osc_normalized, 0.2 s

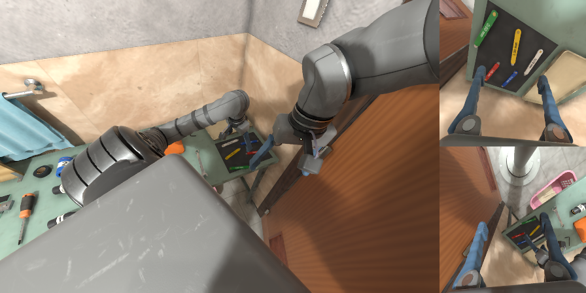R 327 94 293, 0 0 -100, -65 76 0, 124. L 464 335 89, 24 0 -97, 6 100 2, 124. Camera 71 55 638, 42 45 -79, 73 -68 0

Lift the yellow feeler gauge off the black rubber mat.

[0.000, 0.000, 0.000, 0.000, 0.000, 0.000, -1.00, -0.024, -0.001, -0.013, -0.003, 0.013, -0.002, -1.00]
